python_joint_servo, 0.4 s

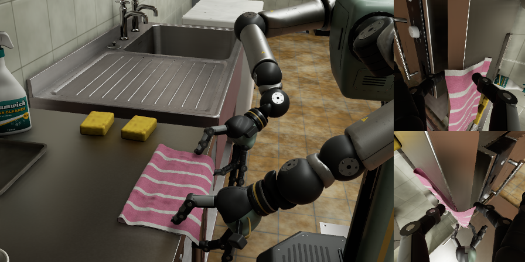R joints 82 -18 -105 90 -33 -59 -26, 455 358 3, 65 59 -48, -62 5 -78, 51, tips 0 -35 145, 23 103 129, 0 33 146, -23 103 129. L joints 45 113 -83 107 1 9 -89, 460 632 7, 79 -4 -61, 61 -4 79, 46, tips 0 32 145, 23 -103 129, 0 -31 146, -23 -102 129. Torso joints 666. Camera 381 1247 529, 11 -89 -45, -99 -14 4
right.servo_j([1.434, -0.308, -1.830, 1.572, -0.572, -1.027, -0.449])
right.gripper.move(0.051)
right.move_thumb(0.000, -0.035, 0.145)
right.move_index(0.023, 0.103, 0.129)
right.move_middle(0.000, 0.033, 0.146)
right.move_ring(-0.023, 0.103, 0.129)
left.servo_j([0.784, 1.981, -1.442, 1.860, 0.011, 0.160, -1.559])
left.gripper.move(0.046)
left.move_thumb(0.000, 0.032, 0.145)
left.move_index(0.023, -0.103, 0.129)
left.move_middle(0.000, -0.031, 0.146)
left.move_ring(-0.023, -0.102, 0.129)
torso.move(0.666)

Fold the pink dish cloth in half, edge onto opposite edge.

right.servo_j([1.417, -0.317, -1.821, 1.587, -0.594, -1.057, -0.439])
right.gripper.move(0.056)
right.move_thumb(0.000, -0.038, 0.145)
right.move_middle(0.000, 0.036, 0.147)
right.move_ring(-0.023, 0.102, 0.129)
left.move_index(0.023, -0.102, 0.129)
